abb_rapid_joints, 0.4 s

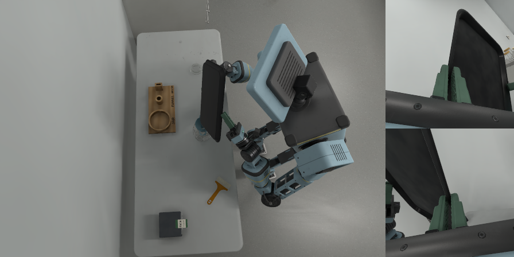R joints 11 15 22 133 -72 42 -41, 428 -261 282, 72 60 34, 69 -61 -38, 7. L joints 54 14 -38 137 -148 26 -43, 405 -40 428, 40 -80 45, -38 -59 -71, 8. Torso joints 407. Base. Camera 649 393 1562, -8 -34 -94, -97 25 -1
T_ROB_R: MoveAbsJ [10.8,15.3,21.5,133.4,-71.8,41.8,-40.5], vmax, fine, tool0;
T_ROB_R: g_MoveTo 7.3;
T_ROB_L: MoveAbsJ [53.6,14.2,-38.0,136.8,-147.6,25.5,-43.2], vmax, fine, tool0;
T_ROB_L: g_MoveTo 7.6;
Set_torso [406.6];
Set_base [0.0,0.0,0.0];

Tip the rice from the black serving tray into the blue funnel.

T_ROB_R: MoveAbsJ [12.4,24.4,18.3,136.1,-84.8,35.5,-20.1], vmax, fine, tool0;
T_ROB_R: g_MoveTo 0.1;
T_ROB_L: MoveAbsJ [57.0,12.3,-34.7,132.3,-143.2,30.1,-38.6], vmax, fine, tool0;
T_ROB_L: g_MoveTo 0.0;
